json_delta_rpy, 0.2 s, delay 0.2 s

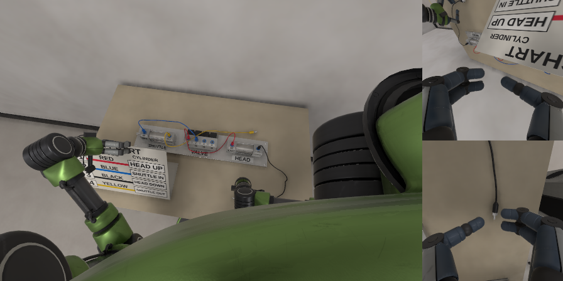R 159 -185 911, -11 -2 -99, -91 41 9, 25, tips 0 -21 129, 12 21 131, -12 20 131. L 428 178 1180, 7 -72 -69, 62 57 -53, 25, tips 0 22 130, 12 -21 130, -12 -21 130. Base. Head -19 67. Camera 87 -20 1823, 38 -13 -92, -32 -95 0

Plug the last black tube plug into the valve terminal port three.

{"right": {"position": {"x": -2.5, "y": 0.0, "z": -2.5}, "rotation": {"roll": 0.6, "pitch": 0.1, "yaw": -0.8}, "grip": 0.19}}
